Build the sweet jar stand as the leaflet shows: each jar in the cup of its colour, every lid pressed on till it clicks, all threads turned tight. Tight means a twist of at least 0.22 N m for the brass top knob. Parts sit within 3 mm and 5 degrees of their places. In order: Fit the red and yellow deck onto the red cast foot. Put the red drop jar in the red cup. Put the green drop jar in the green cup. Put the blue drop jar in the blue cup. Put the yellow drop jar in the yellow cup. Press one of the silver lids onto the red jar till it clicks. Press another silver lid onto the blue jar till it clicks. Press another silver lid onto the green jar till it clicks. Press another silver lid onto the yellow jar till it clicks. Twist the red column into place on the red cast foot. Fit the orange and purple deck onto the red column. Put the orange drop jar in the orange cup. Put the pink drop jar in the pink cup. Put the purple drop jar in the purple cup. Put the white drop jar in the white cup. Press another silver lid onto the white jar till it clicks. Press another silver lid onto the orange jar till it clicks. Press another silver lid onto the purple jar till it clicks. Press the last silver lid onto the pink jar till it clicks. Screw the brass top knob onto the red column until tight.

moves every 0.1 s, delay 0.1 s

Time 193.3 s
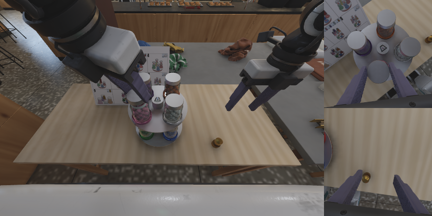C552 R572579313500600500600500501076e629522265 L484554305518594530587500450053e398489276 E500553

L500511500e501500500
L500511500
L500510500
L500509500
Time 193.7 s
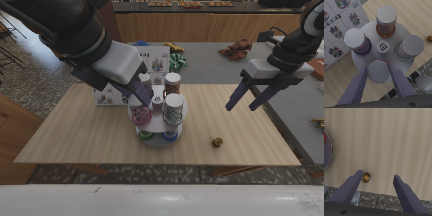C552 R572579313500600500600500501076e629522265 L484559306517594530587500450053e398490276 E500553

L500509500
L500511500
hold
L500509501
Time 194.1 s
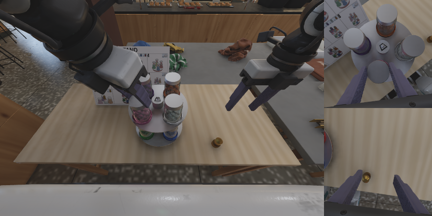C552 R572579313500600500600500501076e630522266 L485560306518593531587500451053e398490277 E500553

L500505501
L500503501
L500502501
hold
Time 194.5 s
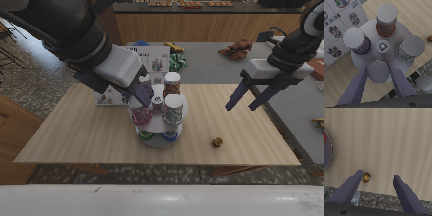C552 R572579313500600500600500501076e629522265 L484559305518594530587500451053e398490277 E500553

hold
L500500500
hold
hold
hold
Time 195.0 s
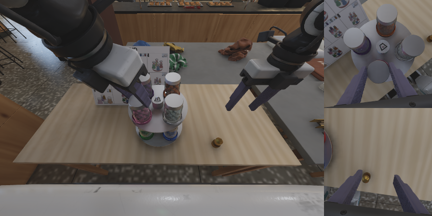C552 R572579313500600500600500501076e629522265 L485559305517594530587500450053e398490277 E500553

L500500500
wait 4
L500501500500500500515
hold
hold
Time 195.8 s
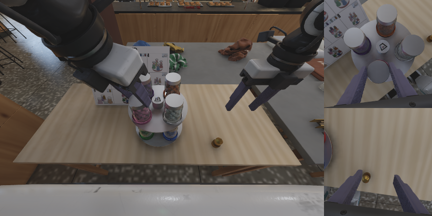C552 R572579313500600500600500501076e629522265 L485559305517594530587500450053e398490277 E500553

hold
hold
hold
R499501499500498500500 L499495500
R498504497500493500500 L499488501
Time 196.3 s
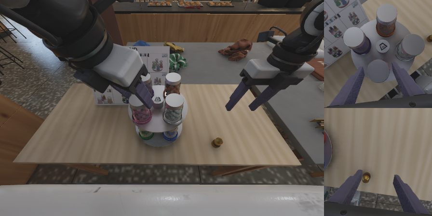C552 R572579313500600500600500501076e629522265 L485559305517594530587500450068e398490277 E500553

R497507494500486500500 L495481501500498500500
R496509491500478500500 L486477502498497501500
R494512488500471500500 L473482503496494502500
R492515487500467500500 L458494504494490503500
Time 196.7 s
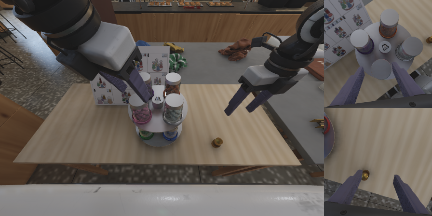C552 R571582310500600500598500521076e630524265 L481552306516594530588500453068e396489274 E500553

R491516486500464500500 L445505506492487504508e474515484
R492516485500463500500 L437511507490485504500e471519481
R492516485500463501500 L433513507489484504500e472523481
R491516484500462501500 L432514506489483504500e475525482
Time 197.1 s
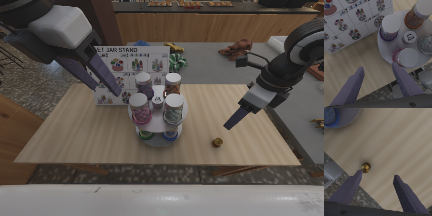C552 R568589304501600500573499569076e631526264 L459552308508598521595499469075e385496267 E500553

R492516485500463500480 L435519506489484503500e478525483
R493516486500466500500 L442527506490486502500
R493518488500471500500 L454536505492489502500
R495521490499477500500 L469544503495492502500
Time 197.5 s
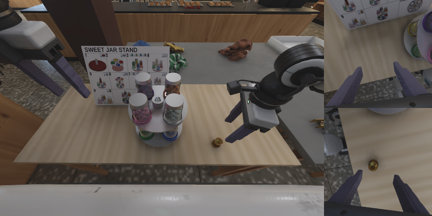C552 R564597297500600501520499598056e631530263 L429563311502600504600498495076e373510258 E500553

R497522493499484500500 L483541502498496502500
R498520497500492500500e499503502 L493531501499498501500
R499513499500497500500 L498518500
R500505500
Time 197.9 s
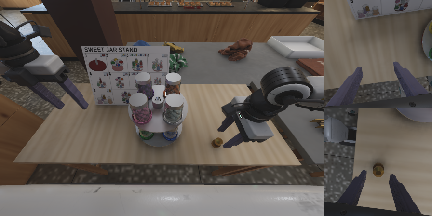C552 R562605294500600500500500600056e631532264 L422577312500600499600500500076e371515257 E500553

hold
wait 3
R500500500
L501501501
hold
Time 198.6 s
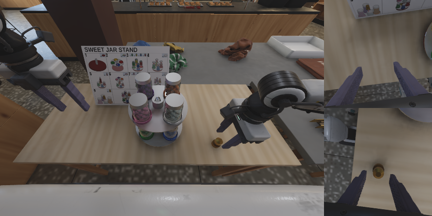C552 R562606294500600500500500600056e631532264 L422579311500600500600500501076e371516257 E500553

L500500501
hold
hold
R500509500
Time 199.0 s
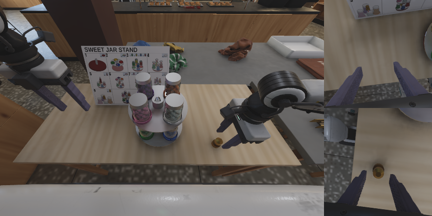C552 R562606294500600500500500600056e631532264 L422579312500600500600500501076e371516257 E500553

R500519500
R500526500
R499529501
R500526501
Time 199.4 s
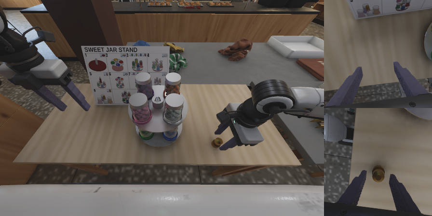C552 R562613294500600500500500600056e630534265 L422579312500600500600500501076e371516257 E500553

R500519500
R500510501
hold
R500500500
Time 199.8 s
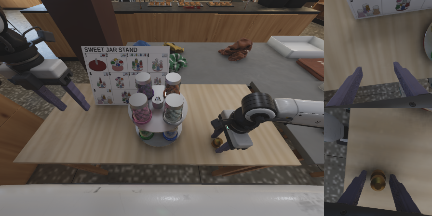C552 R562622295500600500500500600056e630538267 L422579312500600500600500501076e371516257 E500553

R500500499500500501460
R500500500500500500460
R500500500500500500460
hold
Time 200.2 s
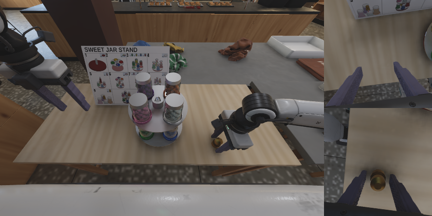C552 R562622295500600500500500600056e630538266 L422579312500600500600500501076e371516257 E500553

hold
R500500500500500500465
hold
hold
hold
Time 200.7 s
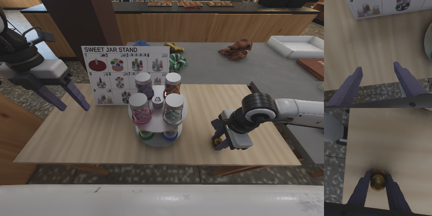C552 R562622295500600500500500600035e630538266 L422579312500600500600500501076e371516257 E500553

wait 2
R500490500
R500478500
R500462500
R500449500e502480496 Le500500500
R500439500e502476496
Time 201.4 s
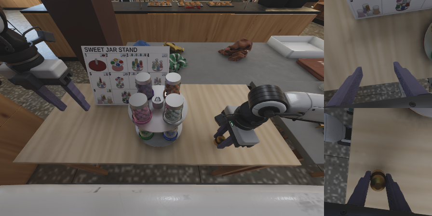C552 R562613295500600500500500600035e631535265 L422579312500600500600500501076e371516257 E500553

R499434500500499500500e498476499
R495433502500495500500e494475506 Le500498499
R491433504499489499500e490474514
R483437506499479499500e482472523
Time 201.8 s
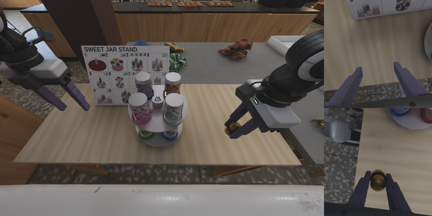C552 R561581295499600501494499600035e629521266 L422579312500600500600500501076e371515257 E500553

R474443509500470500500e474472529
R468454511500464500500e470476532
R465466512500460500500e468481532
R464476512500458500500e468479526
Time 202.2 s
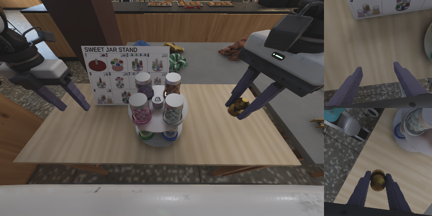C552 R551560298500600500456500590035e620513276 L422579312500600500600500501076e371515257 E500553

R464483513500458500500e468481522
R464487513501458501500e469482517
R465490513501458501500e469486516
R465492512501458500500e468489516
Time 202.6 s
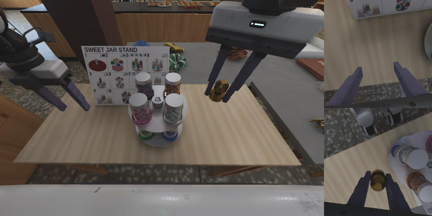C552 R534551304500600500407500538035e602503288 L422579312500600500600500501076e371515257 E500553

R465493512500458500500e467488514
R465493513500458501500e467491513
R465493512500458501500e467490510
R465495512501458501500e466493509
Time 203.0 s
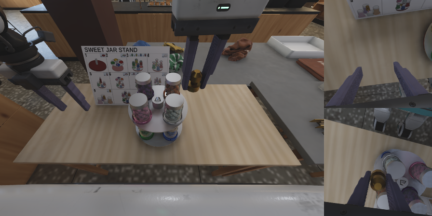C552 R518548310500600499403500475035e587499294 L422579312500600500600500501076e371515257 E500553

R465497512501459500500e465501511
R467505511501461500500e468508512
R471515511501465501500e473512512
R478527508501473501500e482517511
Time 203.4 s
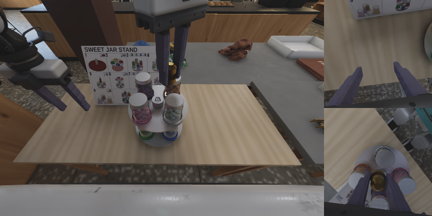C552 R505548314501600500430500429035e575500297 L422579312500600500600500501076e371515257 E500553

R484534505500481500500e490519509
R491531503500489500500
R497522501
R500511500
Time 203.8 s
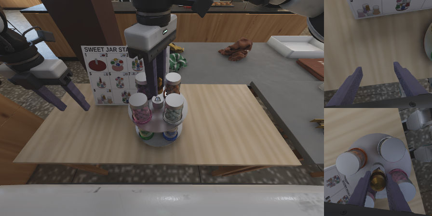C552 R497562317500600500456500410035e570508302 L422579312500600500600500501076e371515257 E500553

R501503500
hold
hold
R501505500
R501510501
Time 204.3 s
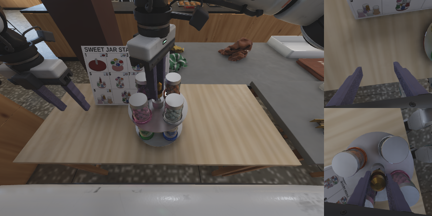C552 R497564317500600500455500410035e570509302 L422579312500600500600500501076e371515257 E500553

R501512501
R500509500
R500505500
hold
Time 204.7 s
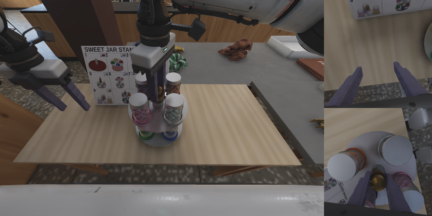C552 R497569317500600500455500410035e570511303 L422579312500600500600500501076e371515257 E500553

hold
R501500501500524500500
R501500501500548500500
R501500501500556500500e502489496
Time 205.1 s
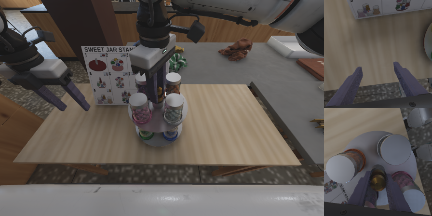C552 R497569317500600500443500418035e570510303 L422579312500600500600500501076e371515257 E500553

R500500500500557500500
R500500500500557500500
R500500501500557500500e500487495
R501500501500557500500
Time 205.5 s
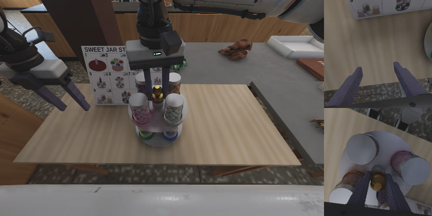C552 R497569317500600500400500500035e571504301 L422579312500600500600500501076e371515257 E500553

R501500500501558500500
R501500500501557500500
R500500501500557500500e498486494
R500500501500557500500
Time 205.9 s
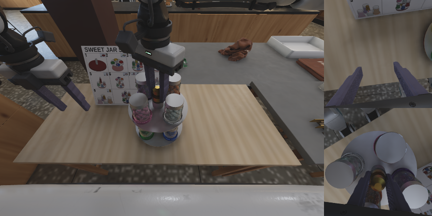C552 R497569317500600500428500569035e571501299 L422579312500600500600500501076e371515257 E500553

R500500500500557500500
R501500500500557500500
R501500501500557500500e496484491
R500500501500557500500
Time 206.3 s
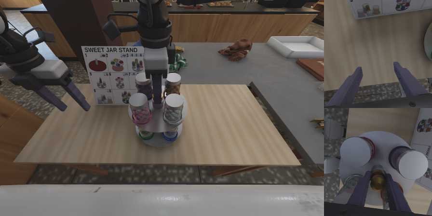C552 R497569317500600500506500600035e570495296 L422579312500600500600500501076e371515257 E500553

R500500500500557499500
R500500500500557499500
R501500500500557500500e493483488
R501500500500557500500
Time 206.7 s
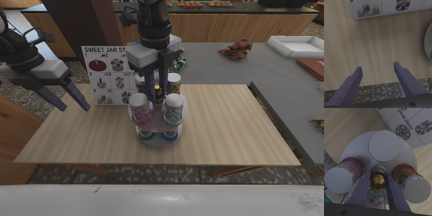C552 R497569317500600500580500560035e567489292 L422579312500600500600500501076e371515257 E500553

R500500500500557499500
R500500500500557499500
R500500501500557500500
R501500501500557500500e486484484
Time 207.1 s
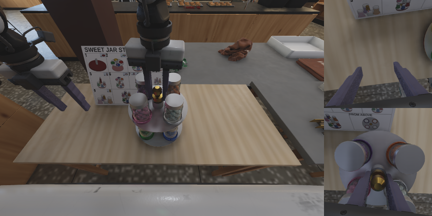C552 R497569317500600500597500478035e563482287 L422579312500600500600500501076e371515257 E500553

R500500500500557499500
R500500500500557499500
R501501500500553499510
R501501501500533500509
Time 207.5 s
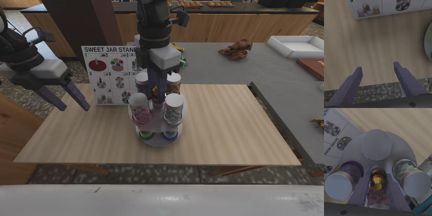C552 R497569317500600500546500411035e557475280 L422579312500600500600500501076e371515257 E500553

hold
hold
hold
hold
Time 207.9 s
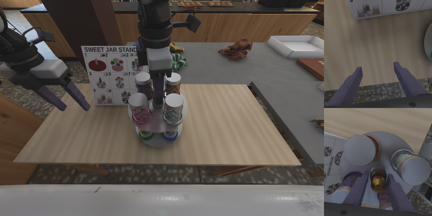C552 R498569317499600500518500402044e555473277 L422579312500600500600500501076e371515257 E500553

hold
hold
R500500499500475500500
R500500499500451500500
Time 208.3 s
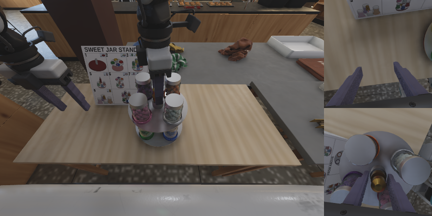C552 R498569317500600500523500403044e555473277 L422579312500600500600500501076e371515257 E500553

R500500500500442500500
R500500501500441500500
R500500501500442500500e512514514
R500500500500442500500
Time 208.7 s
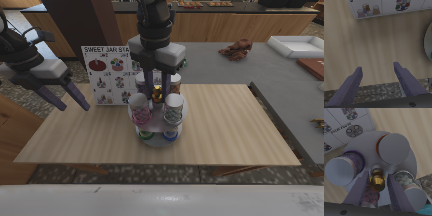C552 R497569317500600500590500456044e561479285 L422579312500600500600500501076e371515257 E500553

R500500500501441500500
R500500500500441500500
R500500500500442500500
R500500500500442500500e507514510
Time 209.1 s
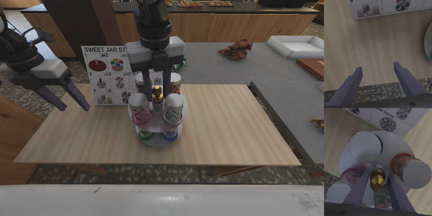C552 R497569317500600500591500542044e566486290 L422579312500600500600500501076e371515257 E500553

R500501499500441500500
R500501500500441500500
R500500500500442500500e504514508
R500500500500442500500
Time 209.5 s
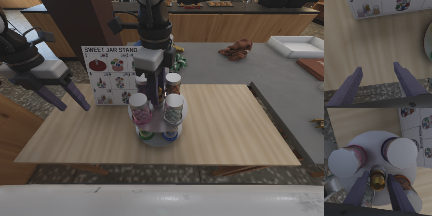C552 R498570317500600501513499599044e569495296 L422579312500600500600500501076e371515257 E500553

R500500500500441500500
R500500500500441500500
R500500500500441500500e501512506
R500500500500441499500
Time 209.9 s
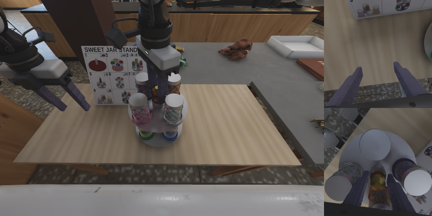C552 R498569317499600501439499579044e571500298 L422579312500600500600500501076e371515257 E500553

R500500500500442499500
R500501500500442500500
R500501500500441500500e500510504
R500500499500445500460
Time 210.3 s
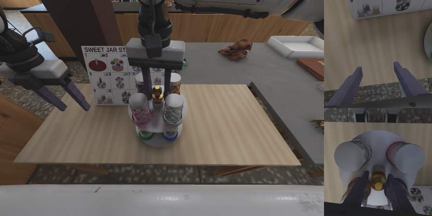C552 R498570317499600500400499503044e571506301 L422579312500600500600500501076e371515257 E500553

R500499500500466500460
R500500500500488499460
R500500500500499499465
R501500500500505500500
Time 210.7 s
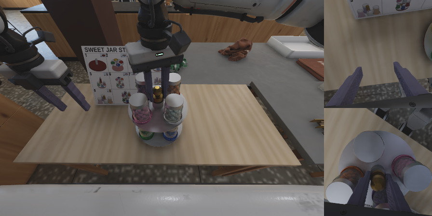C552 R497569317500600500408500461035e571508302 L422579312500600500600500501076e371515257 E500553

R501500500500525500500
R501501500500547499500
R500501500500557499500e498486495
R501501500500559499500
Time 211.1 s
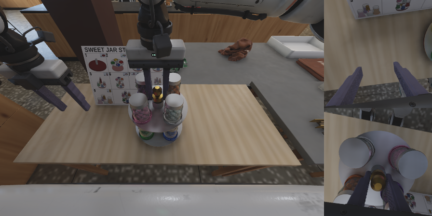C552 R497570317500600500402500520035e571505301 L422579312500600500600500501076e371515257 E500553

R501501500500559500500
R501501500500559500500
R500501500499559500500e497486493
R500501500499559500500
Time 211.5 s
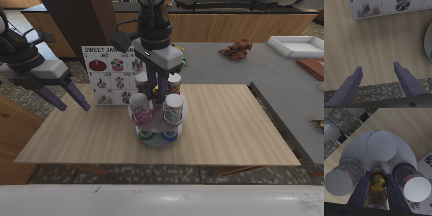C552 R497570317500600500454500589035e570499298 L422579312500600500600500501076e371515257 E500553

R501501500500559500500
R501501500500558500500
R500501501499558500500e494484491
R500501501499559500500
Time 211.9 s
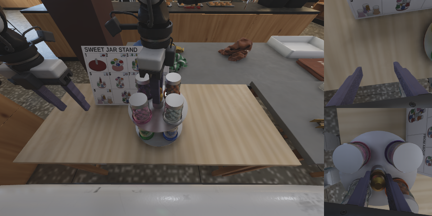C552 R497569317500600500530500595035e570495296 L422579312500600500600500501076e371515257 E500553

R500501500500559500500
R500501500500559500500
R500501500500559500500
R500501501500559500500e490483488
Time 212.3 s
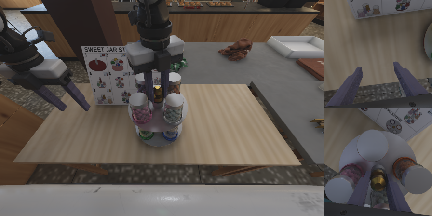C552 R497569317500600500593500536035e567487291 L422579312500600500600500501076e371515257 E500553

R500501501500559500500
R500501501500559500500
R500501501500558500500
R500501501500558500500e486484483
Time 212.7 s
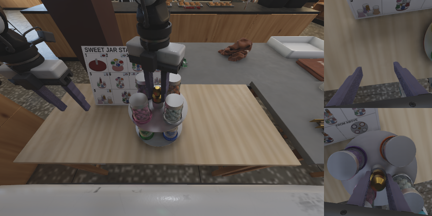C552 R497570317500600500586500450035e562481286 L422579312500600500600500501076e371515257 E500553

R501501501500559500500
R501501501500555500510
R500501501501534499509
R500501500
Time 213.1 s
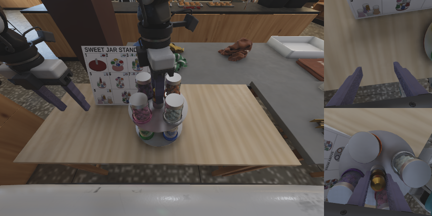C552 R497570317499600500522500402035e556474279 L422579312500600500600500501076e371515257 E500553

R500500500500501500500
hold
hold
hold
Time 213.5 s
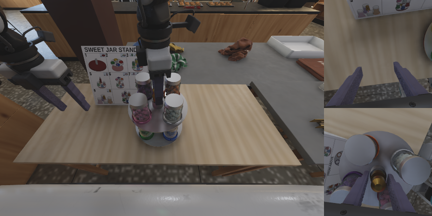C552 R497570317500600500518500402044e555474278 L422579312500600500600500501076e371515257 E500553

R500500500500475500500
R500500500500450500500
R500501500500442500500
R500501500500442500500
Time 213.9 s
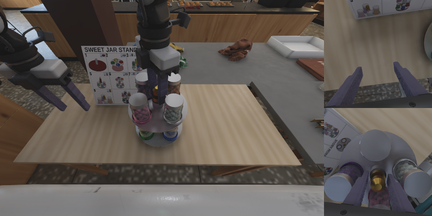C552 R497570317500600500562500421044e558476281 L422579312500600500600500501076e371515257 E500553

R500500500500441500500
R500500500500441500500e511514512
R500500500500442500500
R500500500500442500500
